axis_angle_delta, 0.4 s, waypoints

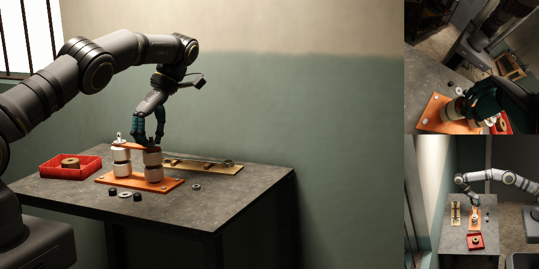R 504 -44 906, 0 0 -100, -92 40 0, 17, tips 12 25 105, 20 55 105, 5 54 105. Base. Camera -609 -860 1319, 82 50 -28, 51 -86 -6

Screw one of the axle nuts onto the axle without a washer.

position: -0.1 0.1 -0.1; rotation: -0.51 0.28 -0.82 0.5; gripper: 0.0; thumb: 0.1 0.7 -0.2; index: -0.1 -0.6 -0.1; middle: 0.0 -0.6 -0.1
base: 0.0 0.0 0.0
